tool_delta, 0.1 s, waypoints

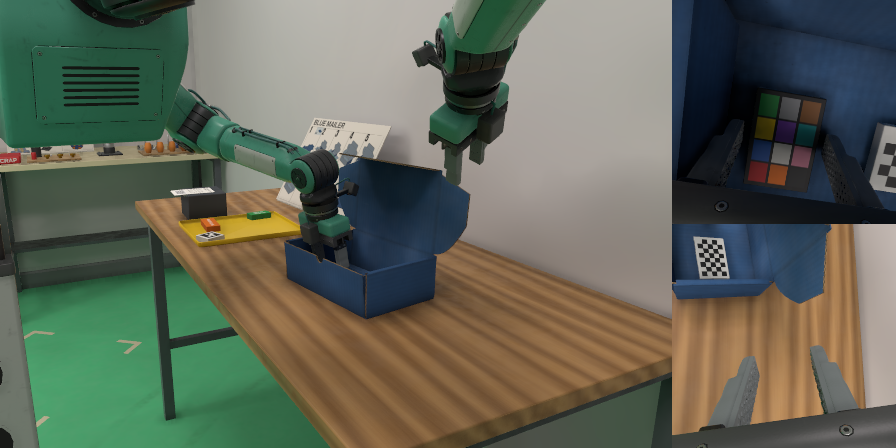R 187 122 824, 12 79 60, 70 -49 51, 44. L -7 372 1089, 16 98 13, 60 1 -80, 66. Base. Camera 392, 0 25 97, 100 0 0

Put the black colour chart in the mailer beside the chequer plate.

R500500500499499499500 L500500500500500501501 B500500500
